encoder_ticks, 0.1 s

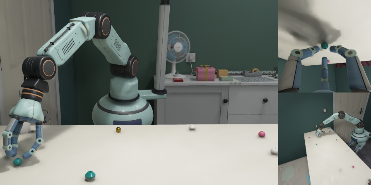R joints 34 44 66 10 33 -67, 604 -409 39, 40 -25 -88, 83 50 23, 33, tips 0 -25 146, 21 12 147, -21 12 146. Torso joints 160. Base. Camera 1399 -231 349, -96 20 -19, 21 98 -1
2429,2549,2799,2167,2420,1288,33,0,-25,146,21,12,147,-21,12,146,160,0,0,2048

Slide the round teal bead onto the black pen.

2428,2567,2799,2171,2403,1284,33,0,-25,146,21,12,147,-21,12,146,160,0,0,2048
